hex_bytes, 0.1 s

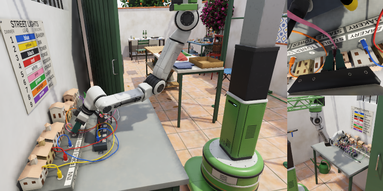R -367 495 779, -59 81 -2, 3 0 -100, 11. Base. Camera 562, -1 38 92, 100 3 0

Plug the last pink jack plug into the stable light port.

800800800800800800FFF800800800
